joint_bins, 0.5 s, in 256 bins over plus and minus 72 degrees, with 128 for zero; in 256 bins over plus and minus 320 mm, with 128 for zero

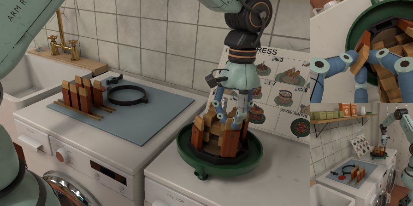R joints 38 33 86 -4 60 -72, 414 -357 184, -10 -6 -99, 80 59 -12, 13, tips 0 -13 148, 13 7 147, -14 7 147. Torso joints 313. Base. Camera -161 -502 523, 74 49 -46, 55 -83 1

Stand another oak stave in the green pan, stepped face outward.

128 128 128 130 127 127 1 128 128 128 128 128 128 128 128 128 128 128 128 128
